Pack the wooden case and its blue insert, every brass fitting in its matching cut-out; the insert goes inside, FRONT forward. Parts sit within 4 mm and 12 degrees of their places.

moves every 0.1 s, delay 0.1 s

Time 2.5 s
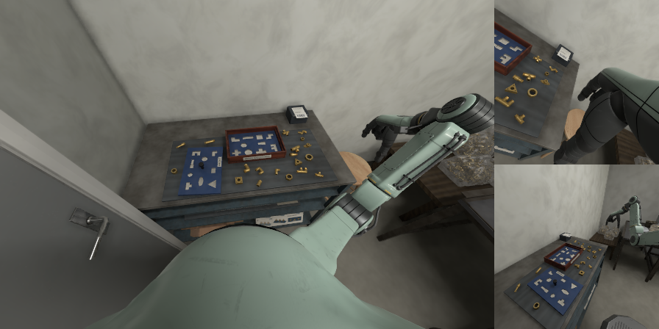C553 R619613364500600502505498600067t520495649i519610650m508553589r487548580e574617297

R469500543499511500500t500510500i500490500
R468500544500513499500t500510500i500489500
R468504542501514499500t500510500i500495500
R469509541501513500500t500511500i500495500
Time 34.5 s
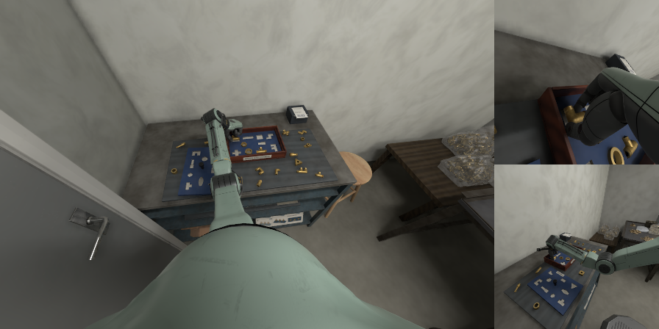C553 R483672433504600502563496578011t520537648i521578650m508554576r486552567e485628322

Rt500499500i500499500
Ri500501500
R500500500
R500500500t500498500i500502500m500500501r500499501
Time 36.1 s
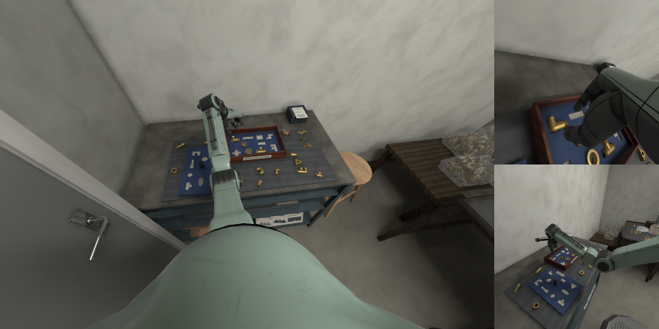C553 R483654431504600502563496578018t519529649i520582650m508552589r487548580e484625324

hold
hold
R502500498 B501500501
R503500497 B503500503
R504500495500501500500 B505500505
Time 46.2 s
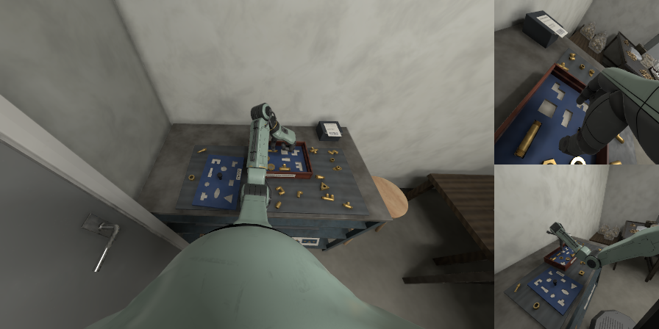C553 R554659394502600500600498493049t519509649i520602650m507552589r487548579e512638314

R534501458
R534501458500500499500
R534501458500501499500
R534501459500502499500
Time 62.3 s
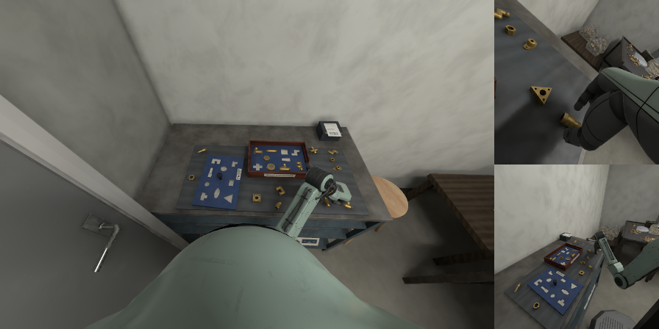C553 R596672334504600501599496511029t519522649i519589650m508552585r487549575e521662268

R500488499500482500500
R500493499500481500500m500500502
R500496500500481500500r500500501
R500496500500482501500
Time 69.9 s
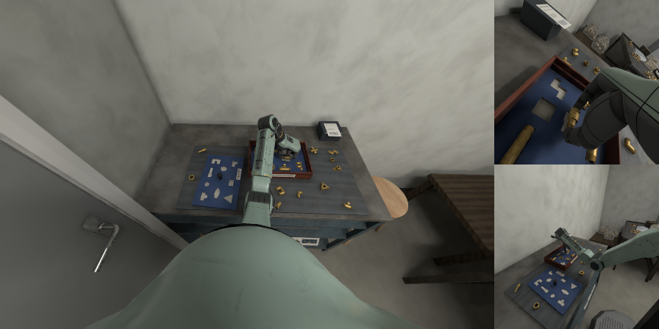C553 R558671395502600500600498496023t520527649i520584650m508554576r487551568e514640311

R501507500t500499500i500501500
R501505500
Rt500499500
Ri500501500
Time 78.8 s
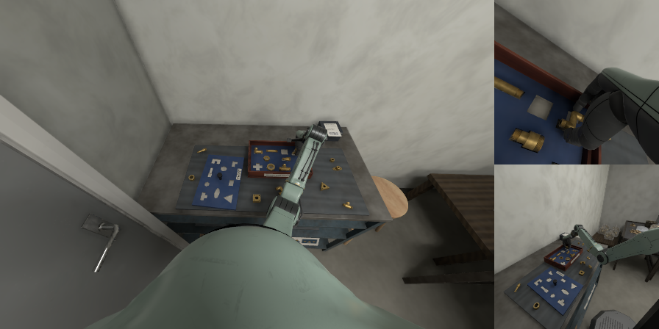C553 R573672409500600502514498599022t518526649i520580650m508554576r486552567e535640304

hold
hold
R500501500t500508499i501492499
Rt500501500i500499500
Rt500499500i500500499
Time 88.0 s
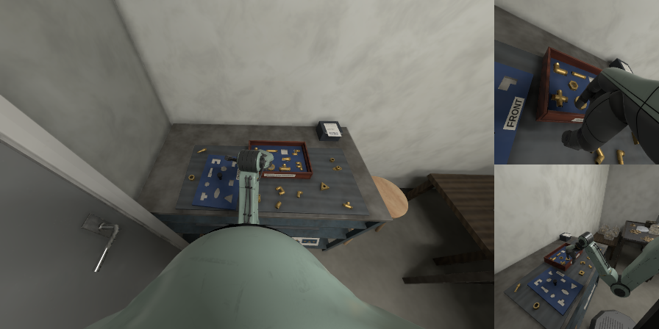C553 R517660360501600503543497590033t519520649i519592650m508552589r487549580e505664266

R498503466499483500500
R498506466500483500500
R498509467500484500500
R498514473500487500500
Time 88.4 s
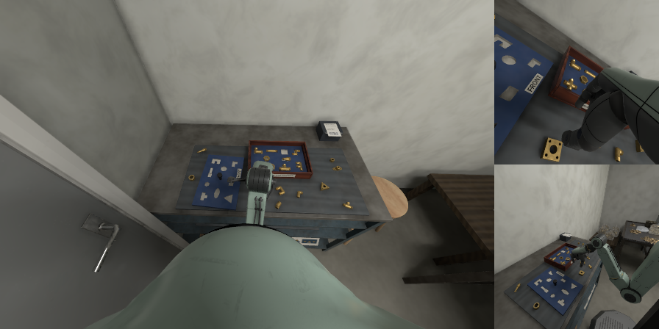C553 R515662345501600503517497598033t519520649i519592650m508552589r487549580e504666250

R498518481499490500500
R499513491
R500505498500499501500
hold
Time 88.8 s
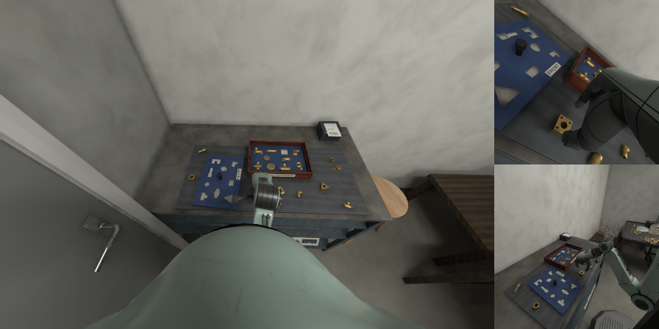C553 R515667338500600503505497600033t519520649i519592650m508552589r487549580e503666242

hold
R500510499t500502500i500498500
R500520499t500506500i500495500
R500521500i500495500
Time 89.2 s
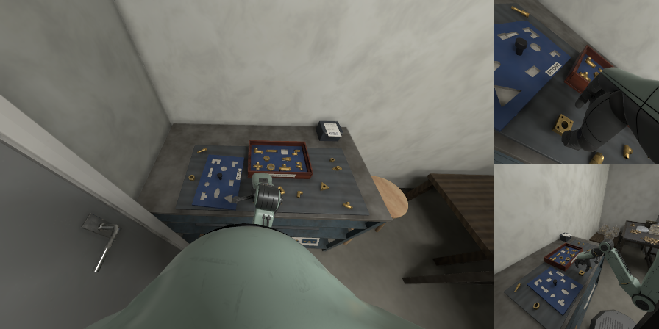C553 R515671338500600503505497600031t519521649i519591650m508552589r487549580e502665238

R500516500t500505500i500495500
R500511500t500504500i500495500
R500506499t500504500i500495500
R500503500t500505500i501495500
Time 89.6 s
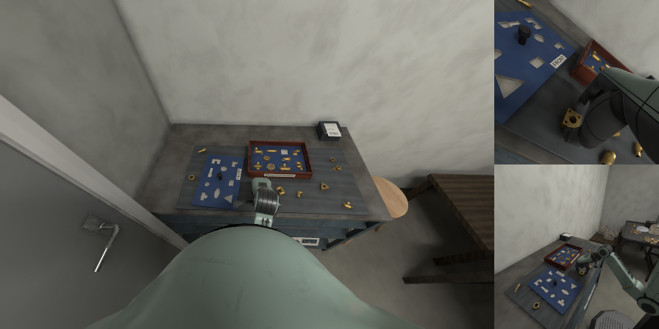C553 R515677338500600503505497600022t520528649i520585650m508552589r487549580e501665234

Rt500505500i501495500
Rt500501500i501495500
Rt500504499i500496499
Rt501510497i501491497m500500497r500500497
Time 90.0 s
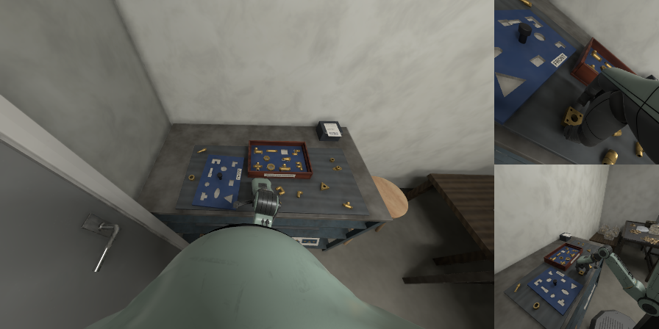C553 R515677338500600503505497600018t519530649i521582651m508552589r487549580e501665234

Rt501516496i501486496m500500496r500500496
Rt501516496i502486496
R500499500m500500496r500500497
R500497500i502486497m500500496r500500497
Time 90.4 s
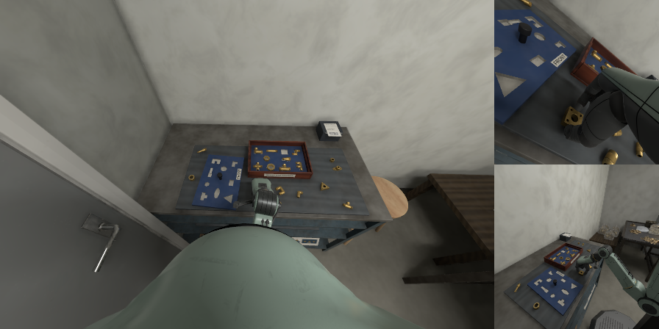C553 R515677338500600503505497600016t519532648i520581650m508552586r487549576e501665234

R500494500m500500496r500500497
R500490500m500500496r500501497
R501485501i502485496m500500496r500501497
R503476505500503500500
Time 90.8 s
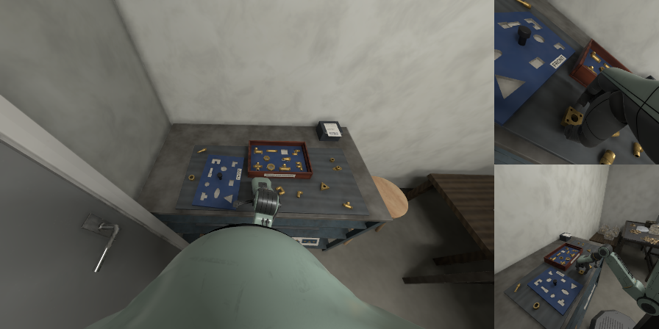C553 R515674338500600503505497600016t519532648i520581650m508552580r487549572e502665237

R506469511500507500500m500501497r500501497
R511472519499512500500
R516479527499516500500
R517486529500518500500m500501499r500501499
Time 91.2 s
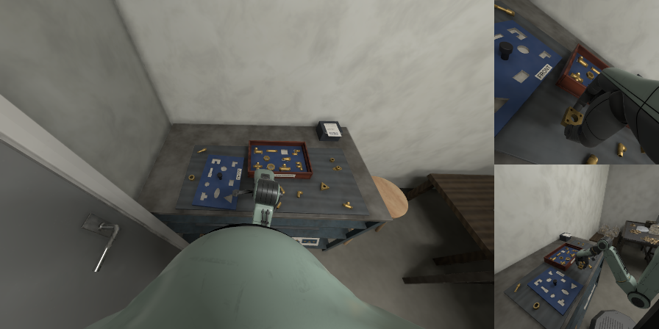C553 R519663344500600503519497598016t519532648i520581650m508553577r487550569e505665254

R517491529500518499500
R517495529500518499500
R517498529500519500500
R517500529500518500500
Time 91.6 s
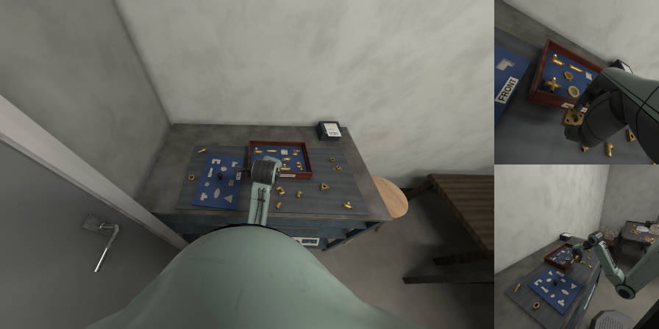C553 R527659357501600502546498589017t519532648i520581650m508554576r487551568e507663269

R517500529500518499500
R517499528501518499500
R517499528501518499500
R517500529500518499500
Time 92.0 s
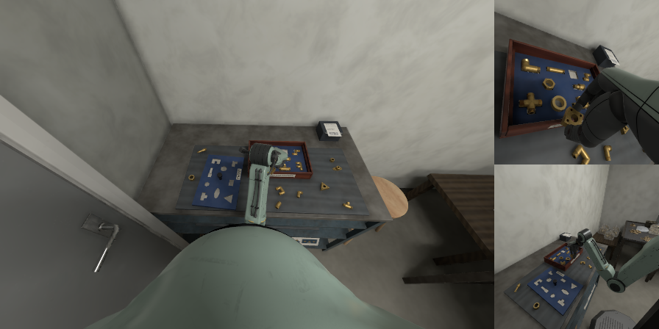C553 R534659370501600502569498572017t519532648i520581650m508554576r487551568e508659282

R517500529500518499500
R517500529501518499500
R517500529501518499500
R517500528500518500500
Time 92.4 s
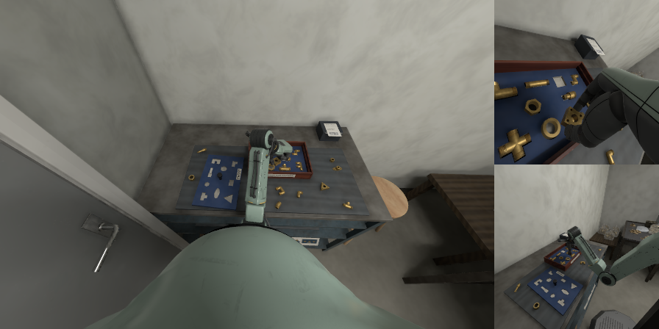C553 R542659383502600501586498550017t519532648i520581650m508554576r487551568e509652296

R518500528500518500500
R518501529501518499500
R517502529501518499500
R516504527500517500500
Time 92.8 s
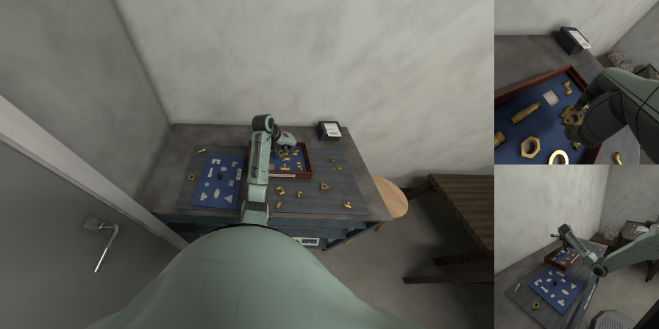C553 R549660396502600500597498525017t519532648i520581650m508554576r487551568e511642310

R516507526500516500500
R515514523501515499500
R512521520501513499500
R507521513501508500500
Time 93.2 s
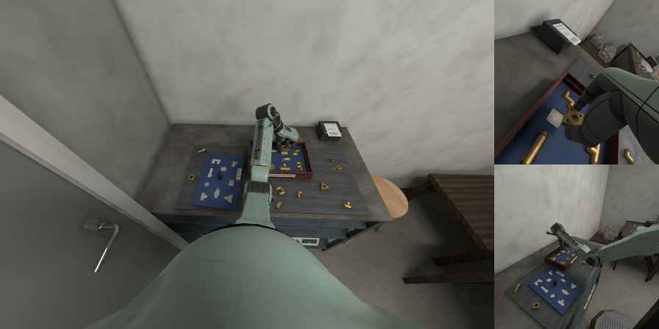C553 R556665407503600499600497500017t519532648i520581650m508554576r487551568e514630322

R502517505
R500510500
hold
R500500500500500500500
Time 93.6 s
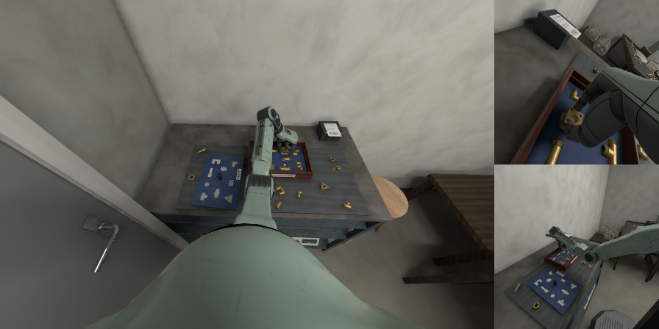C553 R558671409503600500600497495017t519532648i520581650m508554576r487551568e514630322

hold
hold
R499503500t502513497i502488497
R499506500501501500500t501505499i501495499
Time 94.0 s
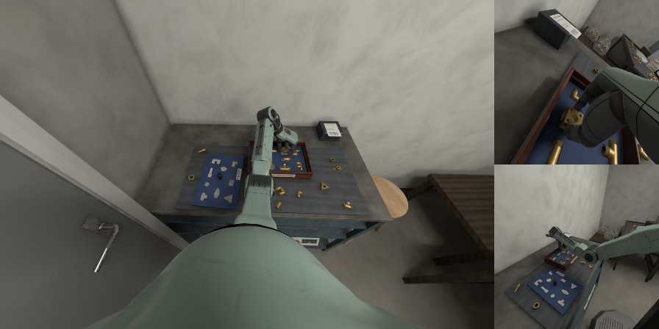C553 R558671409503600500600497495017t519532648i520581650m508554576r487551568e514629322

R499505500t500499500i500501500
hold
Rt500499500
Ri500501500
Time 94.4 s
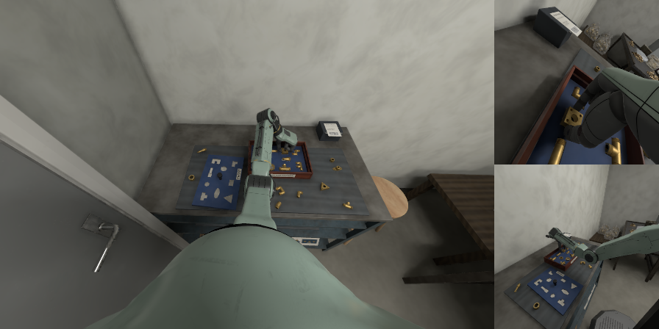C553 R557673409503600500600498494019t520530649i520582650m508554576r487551568e514630322

Rt500496500i500504500m500499504r500499504
Rm500499507r500499506
Rm500500507r500499506
R500498500i499501500m500500507r500499506
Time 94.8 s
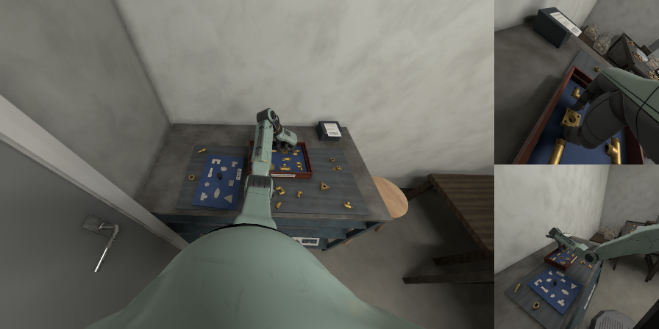C553 R557673409503600501600498494023t519527649i520586650m508553581r487550573e514630322

R500492500m500499506r500498505
R499485500r500499504
R496477498500498500500m500500503
R491473495500494500500r500500501
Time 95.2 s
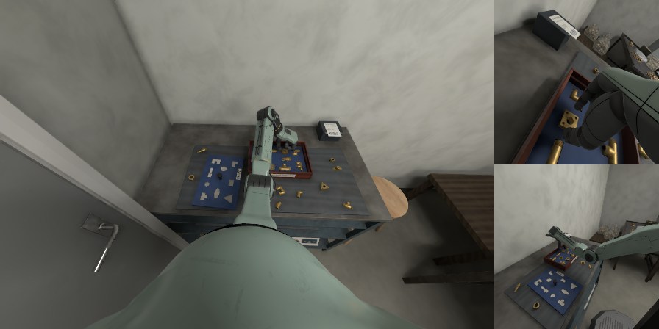C553 R557668409503600501600497495024t519526649i519587650m508552588r487549579e514629323

R483480491499489500500r500500501
R479489489499487500500
R485497492500491500500
hold
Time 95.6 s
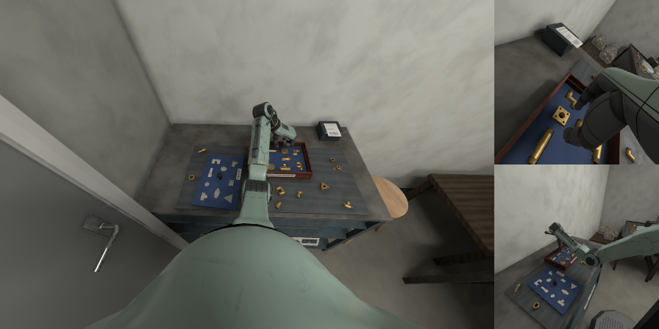C553 R550660406503600501599497510024t519526649i519587650m508553589r487549580e511635317

hold
R501500500499500500500
hold
R500500500
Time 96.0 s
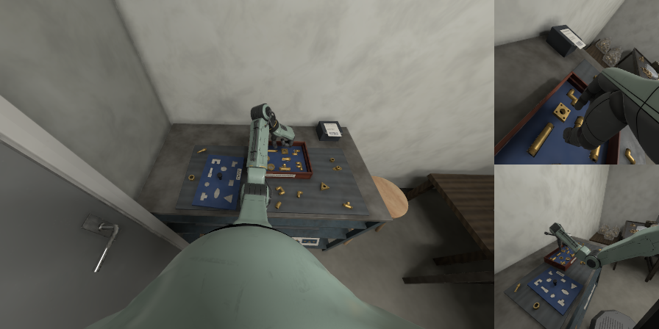C553 R549660405503600501599497512024t519526649i519587650m508553589r487549580e510635317

Rt500496501i501505501m499500505
Rt500484502i501517502m498506526
Rt500471501i507530501m498532551
Rt500467498i509530498m500560551
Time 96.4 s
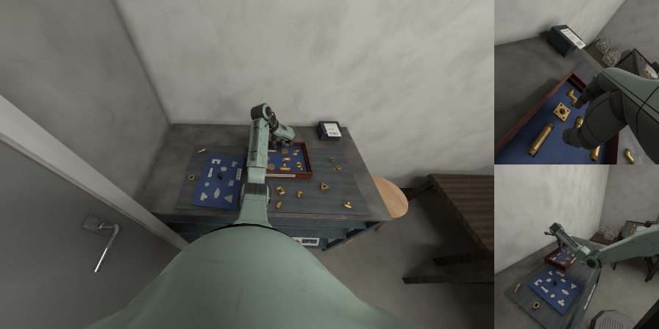C553 R549660405503600501599497512041t519516650i521599652m506554607r487549580e510635317

Rt500477496i506518497m502559531
Rt500488497i505509498m501540509
Rt500496499m501520501
hold
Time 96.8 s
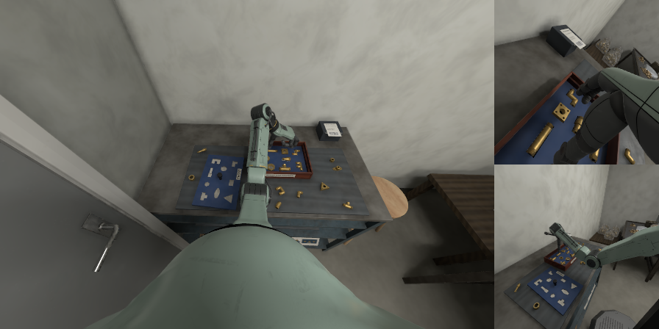C553 R549660405503600501599497512115t519488647i530625649m508619650r487549580e510635318

R499500500t500506502i500497501m500499500
R491499496500495500500t500510501i500493501m500492500
R481498490500488500500t500511501i500490501m500489500
R474498486500484500500t500510500i500490500m500489500
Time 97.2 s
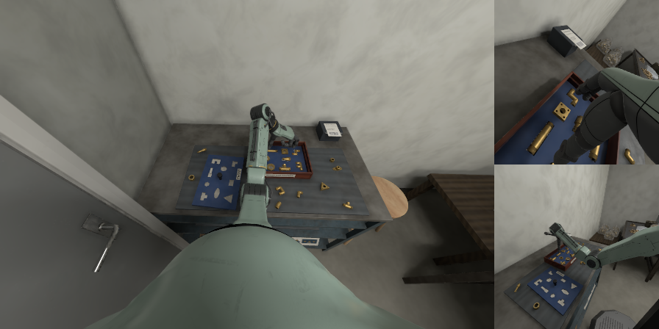C553 R547660404503600501598497518105t519495649i530620650m508619650r487549580e509639314

R472499485500482500500t500509500i500490500m500490500
R472500486500482500500t500510500i500490500m500490500
R472500486500482500500t500511500i500490500m500489500
R471500486500482500500t500510500i500490500m500489500
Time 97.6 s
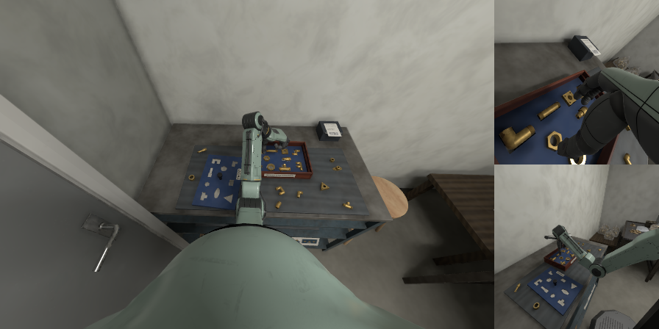C553 R534659398503600502590497543080t519507649i530606650m508606650r487549580e505647304

R472500485499482500500t500509500i500490500m500489500
R472500485499482500500t500509500i500490500m500489500
R472501486500482501500t500509500i500490500m500489500
R472501486500483501500t500509500i500494500m500495500
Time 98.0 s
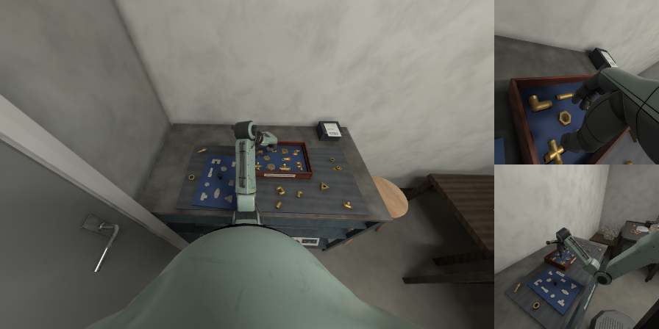C553 R520659391503600503572496569051t519520649i530592650m508589650r487549580e502653295

R472500486499483501500t500502500i500494500m500496500
R472500486499482500500t500503500
R472500485500482500500t500502499i500497499m500497499
R472500485500482501500t500501500m500499500
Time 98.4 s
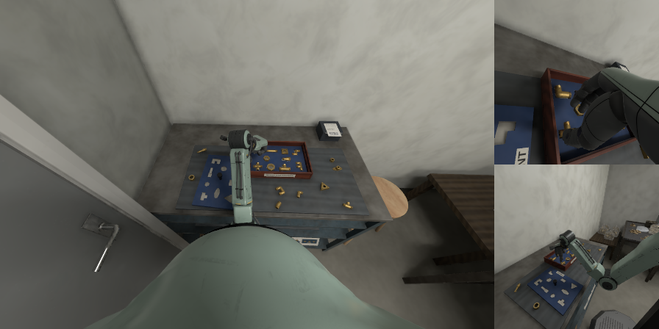C553 R509659385503600503553496585042t519524649i530586650m508586650r487549580e500657287

R473500486500482501500t500502500
R472500486500482501500t500501500
R472500486500482501500
R472501486499482500500
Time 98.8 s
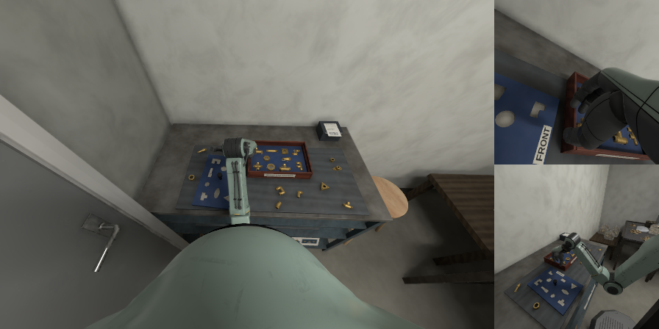C553 R497659378501600504528496596039t519527649i530585649m508585650r487549580e499659280

R472500486499482500500
R472500485500483501500
R473501485500483501500
R472501486500482500500
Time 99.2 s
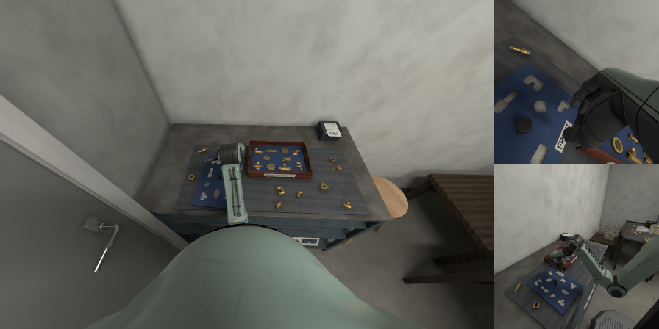C553 R484660372500600504501496600039t519527649i530585649m508585650r487549580e498661276

R472501486499482500500
R473503487499483501500
R476504488500484501500
R485503492500490501500
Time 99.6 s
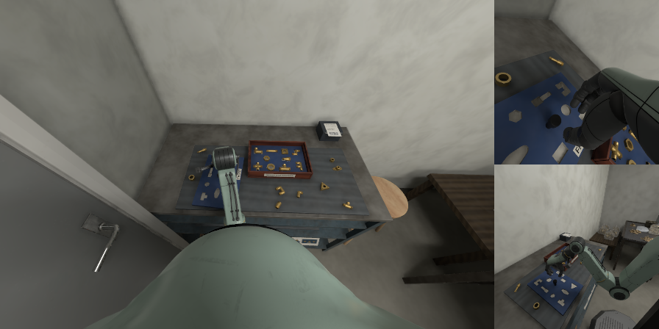C553 R472661366500600503474497597039t519527649i530585649m508585650r487549580e498662273

hold
hold
R500500500
R500501500t500501500m500498500
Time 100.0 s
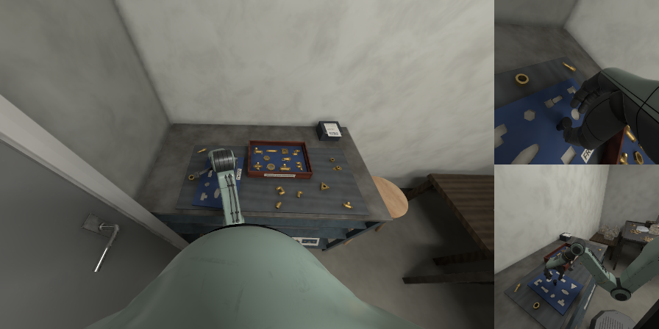C553 R469661364499600503469496595039t519527649i530585649m508585650r487549580e498662273

R500508500t500504500i500497501m500495500
R500517500500499500500t500505500m500495500
R500519499t500505500i500496500m500494500
R501515499500500500500t500504500i500494500m500494500
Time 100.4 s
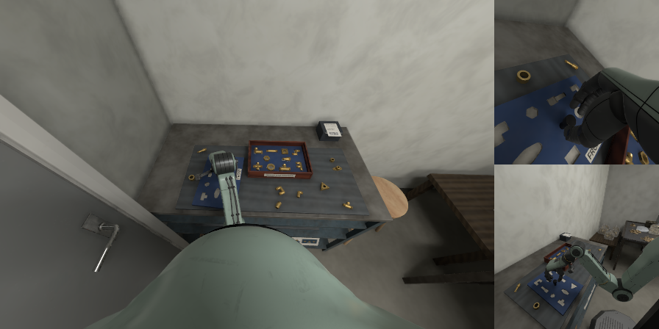C553 R469667364499600503468497595030t520531649i530582650m508579650r487549580e498663269

R500510500t500504500i500494500m500494500
R500506500t500504500i500494500m500494500
R500503500t500504500i500494500m500500499
Rt500504500i500494500
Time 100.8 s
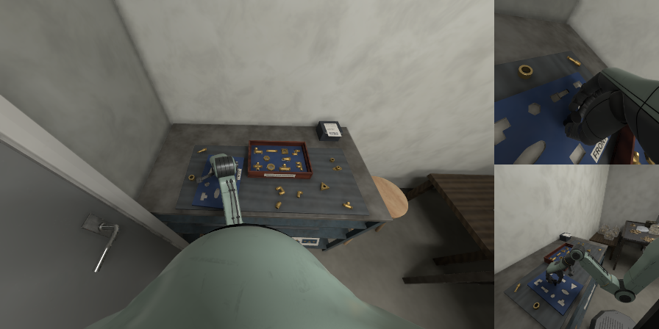C553 R469670364499600503468497595020t520535649i530575650m508574650r487549580e499663267

Rt500499500i500494500
Rt500509498i499495498m500495499r500500499
R500501500t502519494i498491496m500490497r500500496
Rt502521494i498491496m500490497
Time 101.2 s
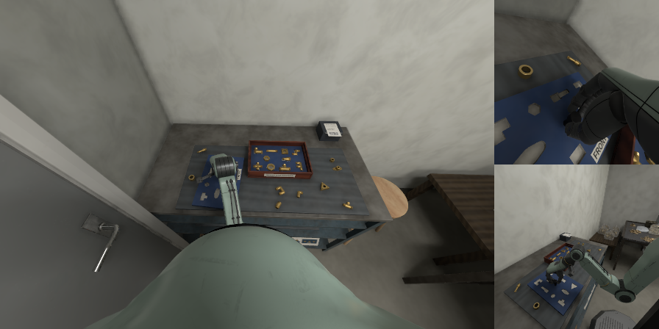C553 R469670364499600503468497595017t519537649i530572650m508573649r487549578e499663267

Rt503523492i499489496m500490496r500500496
Rr500500497
Rt502523492i498489496m499489496r500500497
Rt502523492r500500497
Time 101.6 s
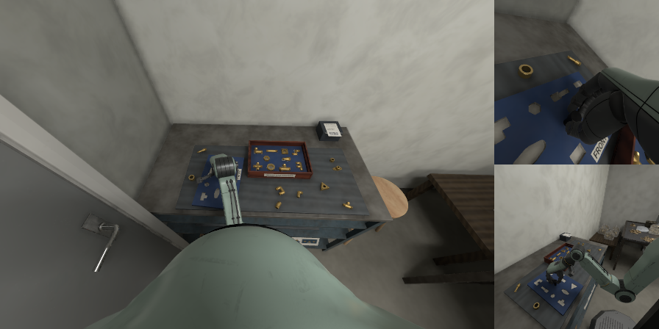C553 R469670364499600503468497595015t520538648i531572650m508573649r487549573e499663267

R500497500t502524492i497488496m499489495r500501497
R500494500t503524491m500488495r500501497
R500486501t503526490i498487495r500501497
R500478500t503529489i498485494m499486494
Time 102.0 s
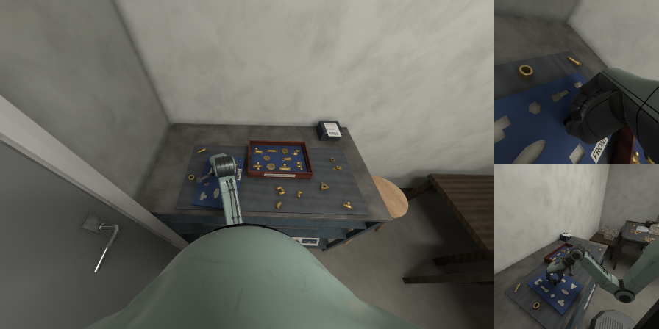C553 R469668364499600503468497595015t520538648i531572650m508573650r487550570e499663268

R501467500500501500500t503530488i497484494m499485493r500501498
R504460502500502500500r500502499
R514467506500508500500
R526480510500515500500
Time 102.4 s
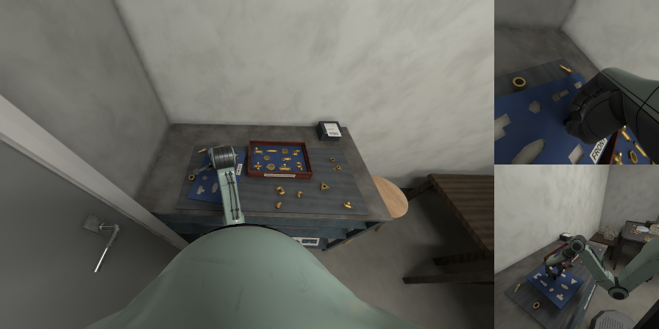C553 R472654365499600503473496596015t520538648i530572650m508573650r487552568e497660278

R532490513500518500500
R533495513500518500500
R534498513500519500500
R533498514500519499500
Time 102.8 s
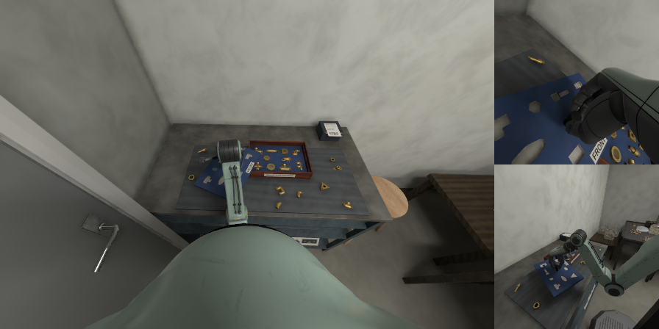C553 R486652371499600503501497600015t520539648i530572650m508573649r487552568e499659282

R533498514500519499500
R533498513500519499500
R533499513500519499500
R533498513501518499500
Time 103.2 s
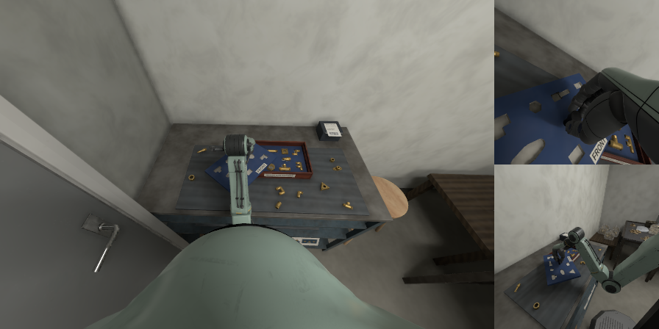C553 R501652377501600503530497595015t520539648i530572650m508573649r487552568e501657286

R533498513501518499500
R533498513500519500500
R533499513500519500500
R533498514500519499500
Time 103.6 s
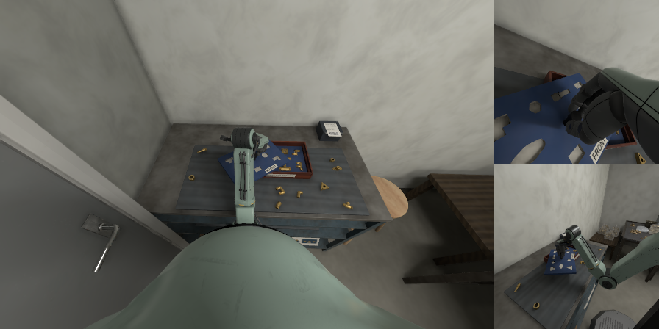C553 R516652383501600502556497583015t520539648i530572650m508573649r487552568e503654292

R533498513500518499500
R532498513501518499500
R532498513501519499500
R533498513500519499500
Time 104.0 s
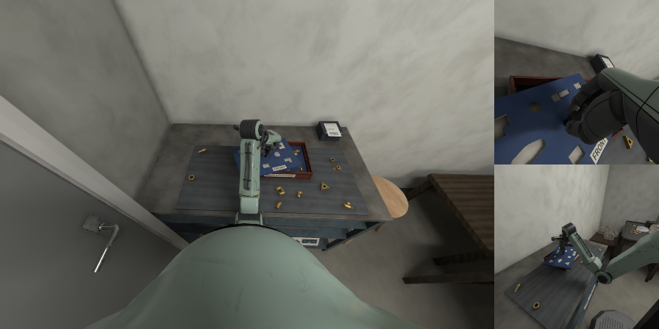C553 R531652389502600502577497564015t520539648i530572650m508573649r487552568e506650299

R531499513500517499500
R529500512500516499500
R522500509501513500500
R514500505501508500500
